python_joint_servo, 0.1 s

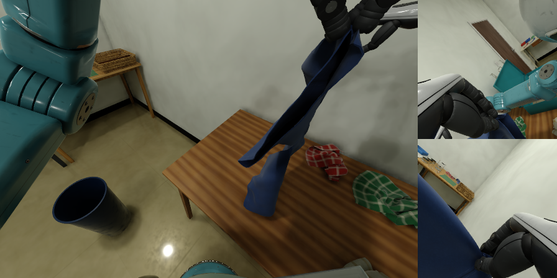R joints 77 54 -13 75 79 -90 -21, 564 -435 497, 29 17 -94, 83 44 33, 0, tips 15 37 124, 21 49 125, 4 50 125. L joints 101 -5 -36 94 100 -81 2, 279 -131 617, -11 -41 -91, 22 88 -42, 0, tips 14 -39 125, 21 -54 125, 5 -54 125. Torso joints 336. Base. Head -6 46. Camera 144 -7 633, 69 -7 -72, -10 -100 0
right.servo_j([1.340, 0.950, -0.233, 1.309, 1.380, -1.572, -0.365])
right.gripper.move(0.000)
right.move_thumb(0.015, 0.037, 0.124)
right.move_index(0.021, 0.049, 0.125)
right.move_middle(0.004, 0.050, 0.125)
left.servo_j([1.764, -0.079, -0.625, 1.632, 1.754, -1.412, 0.029])
left.gripper.move(0.000)
left.move_thumb(0.014, -0.039, 0.125)
left.move_index(0.021, -0.054, 0.125)
left.move_middle(0.005, -0.054, 0.125)
torso.move(0.336)
base.move(0.000, 0.000, 0.000)
head.move(-0.099, 0.800)

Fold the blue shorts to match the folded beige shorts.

right.servo_j([1.336, 0.953, -0.230, 1.313, 1.381, -1.570, -0.365])
right.move_thumb(0.019, 0.068, 0.110)
right.move_index(0.018, 0.030, 0.115)
right.move_middle(0.005, 0.041, 0.120)
left.servo_j([1.767, -0.078, -0.623, 1.636, 1.756, -1.413, 0.034])
left.move_thumb(0.019, -0.070, 0.109)
left.move_index(0.019, -0.035, 0.116)
left.move_middle(0.005, -0.044, 0.120)
base.move(-0.034, -0.008, 0.000)
head.move(-0.096, 0.799)
